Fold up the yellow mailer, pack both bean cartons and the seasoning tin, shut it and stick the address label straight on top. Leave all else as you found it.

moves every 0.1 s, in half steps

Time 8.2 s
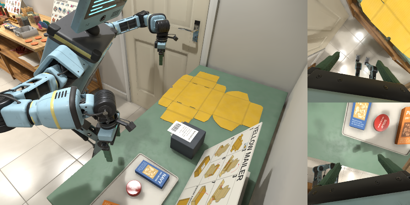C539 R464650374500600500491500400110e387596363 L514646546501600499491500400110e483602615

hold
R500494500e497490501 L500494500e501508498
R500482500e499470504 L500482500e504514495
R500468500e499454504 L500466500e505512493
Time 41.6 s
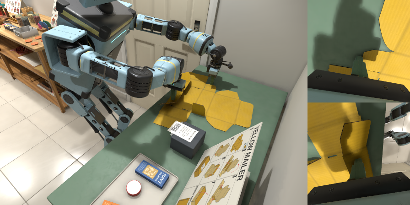C539 R529669474501600499412501547000e488599410 L596675519502600501456501410000e532603561

L495480492499502504500
L494472489
L491468484
L489464479497502501500
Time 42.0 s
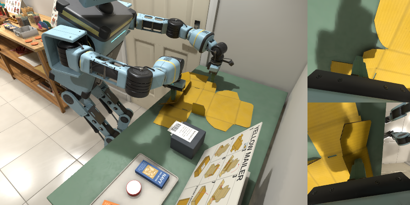C539 R529669474501600499412501547000e488599410 L595668518501600501456501410000e533600562

L485464471
L480466462
L471476446493500506500
L464490431488502508500
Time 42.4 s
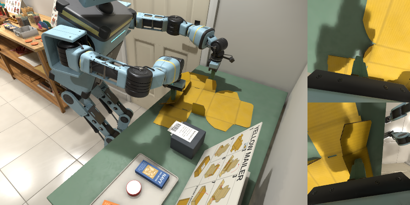C539 R529669474501600499412501547000e488599410 L590661510499600497456497410000e533596562

L463514424486502510500
L467524430484500509500
L471536442482500508500
L477544453482500508500
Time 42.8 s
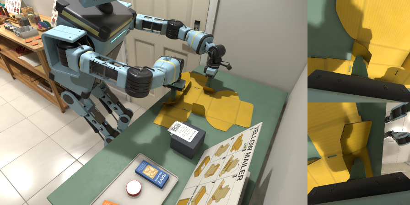C539 R529669474501600500412501547000e488599410 L583667496493599485456484412000e532600557

L486544469489500506500
L491538479494500504500
L494530487
L498522493
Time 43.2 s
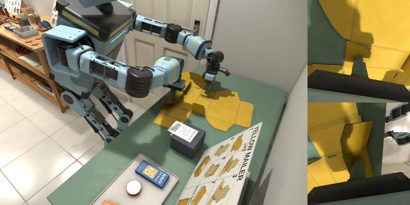C539 R529669474501600499412501547000e488599410 L582673492491598481456479412000e531605554

L500516496
L500508496
L498472495505500498500
L494432493510500495500
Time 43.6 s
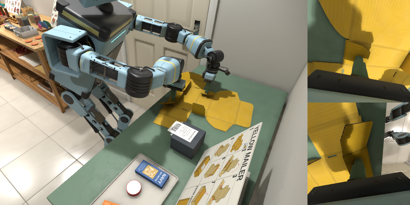C539 R529669474501600500412501547000e488599410 L581669492492598484456482412000e531604554

L489408502514500492500
L477420515515500493500
L460456538515500493500e510456557
L444494558513500494540
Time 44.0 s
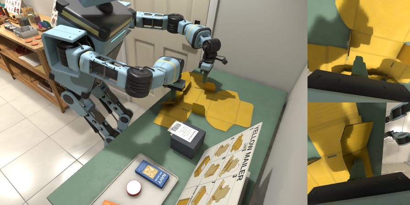C539 R529669474501600500412501547000e488599410 L574655497499600495455495411000e534593562

L447530561510500495540
L457560552509500499540
L476576536506500500540
L492580521502500501540
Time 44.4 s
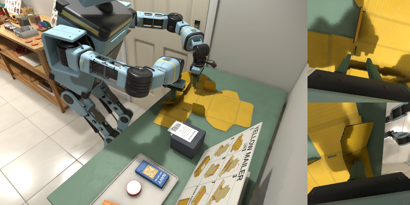C539 R529669474501600500412501547000e488599410 L566668507501600500455500411053e534596574

L498570510499500502540
L499554502499500502540
R500500500 L501532498500500500535
R503480503
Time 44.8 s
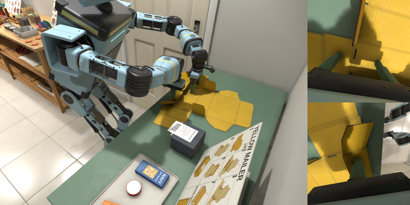C539 R529668474500600499412501547000e488599410 L566675506501600499455500411108e533601574

R495468509 L502524505
R479466516
R463474524
R453482527
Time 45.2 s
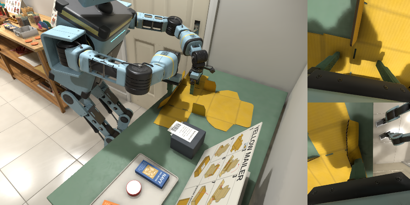C539 R523661478500600500412500547000e488596410 L566675506500600499455499411110e533601573

R449492528e501490498
R451498526
R469502518
R491502507
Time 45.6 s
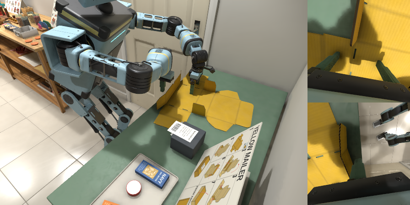C539 R514661482500600500412500547000e489595410 L566675506500600499455499411110e533601573

hold
hold
R502502501
R500502500500500500540 L501522509
R476510502498500495540 L490504515499500497500
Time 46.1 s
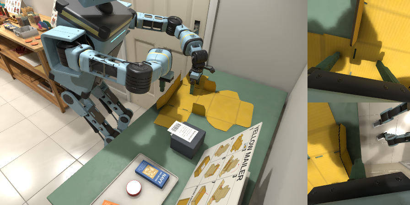C539 R513661482500600500412500547000e489595410 L566675506501600499455499411110e533601574

R446518501494498487540 L471484525498500493500
R427522496493498485540 L447478533494500487500
R425524484491498484540 L432484538489500483500
R433532468491498484529 L429502539492500486500e486490572
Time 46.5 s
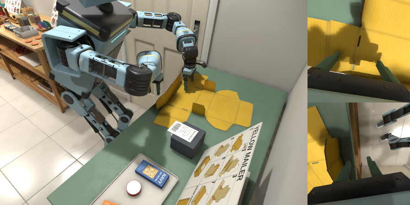C539 R500665480510599495412512545055e487596408 L556671513510599495455500411110e531598588

R444534457491498484500 L438512534495500492500
R463524467495498490500 L462524520498500495500
R487510484 L487534506
R517504479e489488483 L498530499
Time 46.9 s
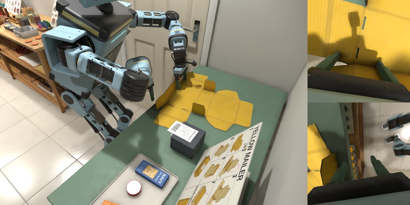C539 R491670474519598491413521544069e485599404 L548674518515598492455500410110e529599595

R544502459
R556502449
R555502450
R557502457
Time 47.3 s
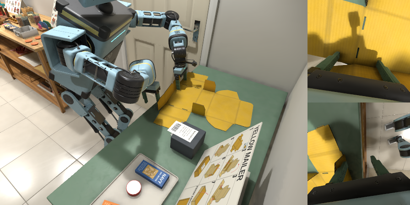C539 R501670465518598491412520544069e480595396 L548674518515599492455500410110e529598595

R557502468
R559500486502500505500
R560498506506500513500
R555496523508500518500
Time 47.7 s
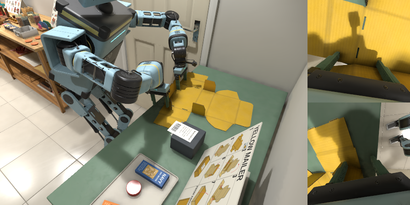C539 R513670461514599493412516544069e480595396 L548674518515599492455500410110e529598595

R548494537510500519500e530496539
R538492547508500514500
R528490551503500508481
R514494548
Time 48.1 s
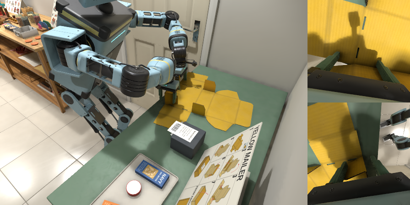C539 R521668471503600498411504545067e486594405 L548674518515599492455500410110e529599595

R505500543499500497461
R500502528
R503502514
R504502506
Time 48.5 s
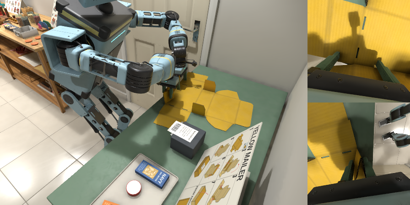C539 R522668477505600497411505545029e489595410 L548674518515599492455500410110e529599595

hold
hold
R503500499500500500480
hold
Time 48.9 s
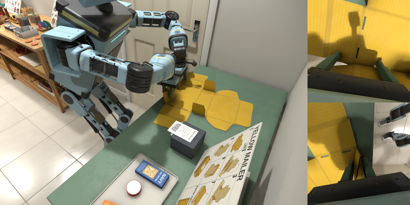C539 R522668478505600497411505545029e489595411 L548674518515599492455500410110e529599595

hold
R504502500
hold
R503502499
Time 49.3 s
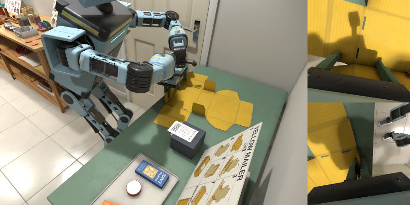C539 R522668478505600497411506545010e489595411 L548674518515599492455500410110e529599595

hold
hold
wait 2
R512500496501500503519
R520494493501500503540
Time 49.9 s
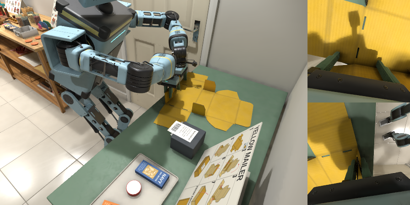C539 R523668477505600497411506545022e489595411 L548674518514599492456500410110e529599595

R523486491501500503539
R519478488502500501540
R519464484500500500540
R518450481499498502530 L500520500501500503500
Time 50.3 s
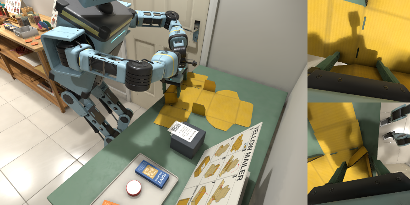C539 R527661474505600497411505544079e489592410 L548674518515599492456500410110e529599595

R513432483502490505500 L505480498506500511500
R504426484505476510523 L512430496511500517500
R496448488503454508500 L513388494509500516500
R494480493501434503500 L501386503506496513460
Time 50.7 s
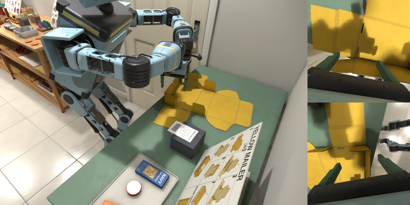C539 R528648471500600500402500520110e487586407 L549658517504600498456500410110e531592592

R495498496502422501500 L485420518503476510500
R498502495502420501500e497496497 L468456533502452505500e490474531
R498502493500422500500 L458484542503438503500e485484544
R498500493500422500500 L453494544502432501500e482494547
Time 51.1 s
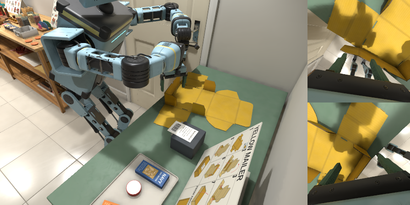C539 R527648470500600500407500462110e486585405 L542649524501600500491500400070e529586598

R498502495499422502500 L452500546500428500500e479500550
R498500495500422500500 L453500544500428500500e477500549
R498504495502422501500 L453502544499430502500e476502546
R498514493500428500500 L453502544500430500500e475502544
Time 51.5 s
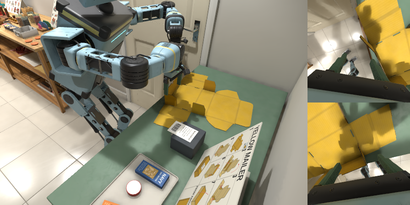C539 R527649469500600500444500417110e486585404 L532649534501600499543499410070e524586609

R498560495493456491500 L457510539498430499500e474508546
R496602499490484481500 L464522533497430497500e475512542
R485608505490498481500 L474542524493430491500
R481586510493500485500 L484562515489436485500
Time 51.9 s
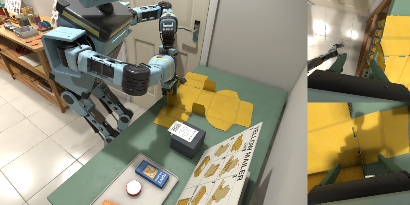C539 R525668469511599494455500411110e486593405 L525656540507600496582492444070e518589618

R484570509 L493590506486458482500
R492552503499500497500 L510598497486482480500
R498528499 L536564490492496486500e501528492
L563524487e510502485
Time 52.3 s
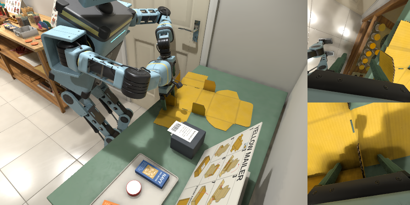C539 R524674470515599493456501410108e486598406 L529671540519598490587479456070e516598620

L577504484e515490482
L572502485500500500500
L565500480
L559500473500500500500
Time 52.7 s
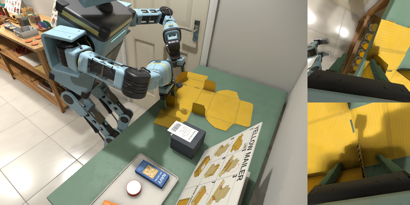C539 R524674470515599493456501410108e486598406 L544671536519598491587479456070e520597615

L543498461504500506500
L528496449506500513500
L512492440508500518500
L497492441510500519500
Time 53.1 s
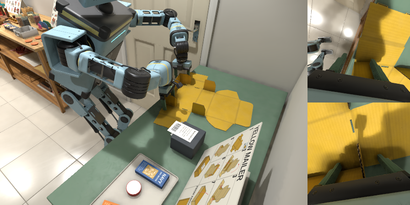C539 R524674470515599494456501410108e486598406 L548670525508600495589491456070e527597602

L483492444508500514500
L474492451504500506480e516494453
L470496465
L471498476499502497460
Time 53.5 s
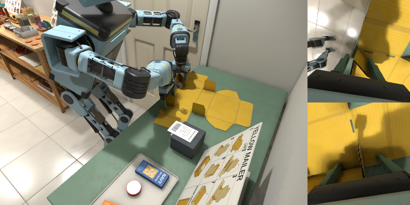C539 R524674470515599494456501410108e486598406 L543669516504600498589495455049e531596591

L480502486499500497472
L493502491498500499467
hold
hold
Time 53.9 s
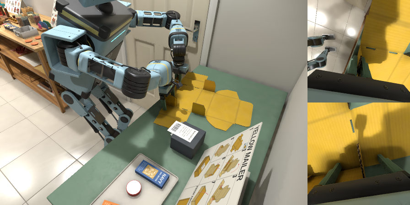C539 R524674470515599494456501410108e486598406 L541669514506600497589494456010e531597590

hold
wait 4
L507498494502500501518
L513494488502500501540
L519486488499500502535
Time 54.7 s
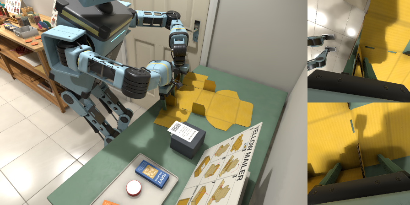C539 R524674470515599494456501410108e486598406 L542668513505600498589494456033e531596588

L524478494499500502540
L527464497500502500540
R499516497 L529448496500502500500
R505478493503502510500 L529428498502510505500
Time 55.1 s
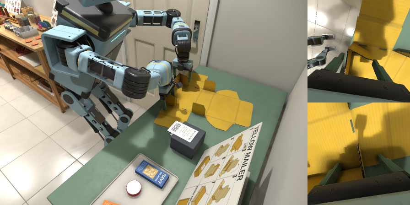C539 R524674470515599494456501410108e486598406 L547660512505600497589494455088e532593588

R512432490508502518500 L532418501505522510462
R514394490508500518500 L545442496503546510500
R512390492507500515460 L560478489502568507500
R529414481508500518460 L567500487500576504500
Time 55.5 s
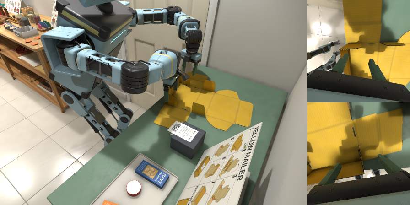C539 R526656468503600499455500411103e485589404 L556648511498600499570501429054e533588584

R552442464512500524460 L568502483499578504500e506498457
R565474458513500527462 L562504483499572504500
R570494458512500526500 L558504483499566502500
R566506463510500523500 L551508483499564502500
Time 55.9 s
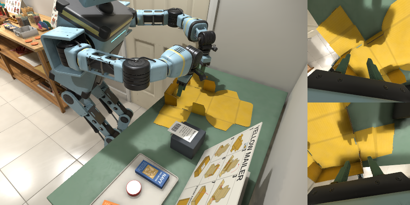C539 R539647460484598508455500410050e488588408 L570648507495600500523502403050e534588574

R559508469509500521500 L550506481497562501500
R551510472508500518500 L551506479497562501500
R530508484 L550506481499560502500
L548508480499558502500
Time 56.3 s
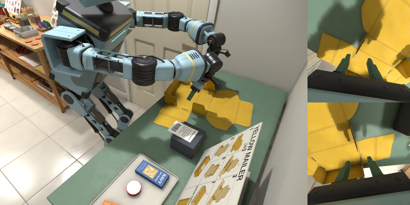C539 R549649455472595514456500410050e493592419 L581650503494600502478500403050e534590560

L541506482499550502500
R501500498500502500500 L523504490500530500500
hold
hold
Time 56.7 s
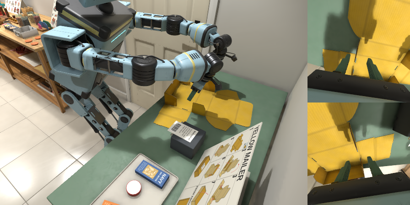C539 R550649454472595514455500411050e493592419 L587651501494600503455500411050e532591549

hold
hold
hold
hold
hold
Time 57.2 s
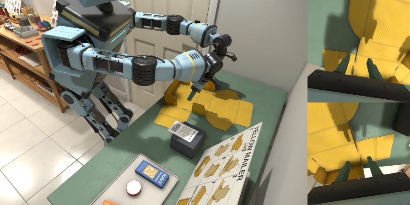C539 R550649454472595514455500411050e493592419 L587651501494600503455500411050e532591550

R496500500 L497498501
hold
L499500502
R499500502
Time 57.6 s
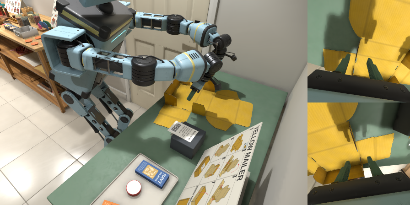C539 R549649454472595514455500411050e493592419 L586650501494600503455500411050e532591551

hold
R500504500 L498506499
R502528501501498503500 L497530501
R501554503503498508500 L497558503500498500500
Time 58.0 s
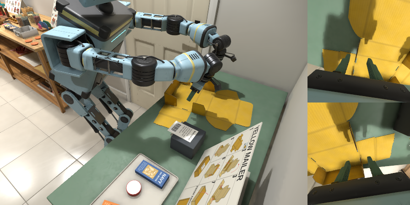C539 R549651455471595514455500411050e493593420 L586653501494600503455500411050e532592551

R503566503503498510500 L497572503500496500500
R503560503503498508500 L497568503
R499536502 L497540501
R498512499 L500512500
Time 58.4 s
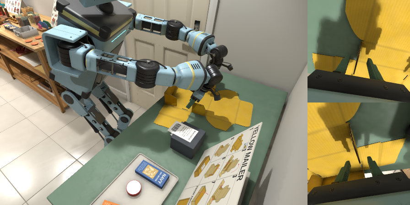C539 R550663455466593516456500410050e494600427 L585666502494600503457500410050e531599550

L500500500
L500502500500500500460
L499500502500500500460
L500500500500500500460
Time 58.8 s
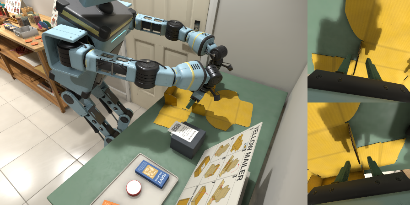C539 R550663455466593516456500410050e494600427 L585666502494600503457500410036e531599550

L500500500500500500464
L500500500
hold
L500500500499500497500
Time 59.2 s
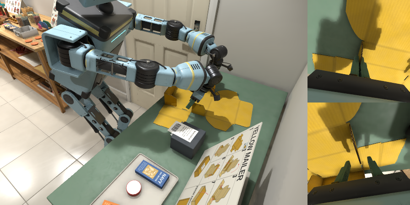C539 R550663455466593516456500410050e494600427 L585666502494600503457500410002e531599550

L497498501495500490500
L494496504490500481500
L492494505488500476500
L489494506485500471500
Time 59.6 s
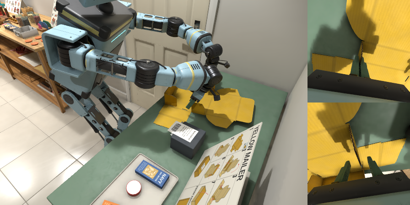C539 R550663455466593516456500410050e494600427 L584665503506600497457500410002e533597563

L487494506485500466500
L486496508483500466500
L485496507481500465500
L485498507481502465500
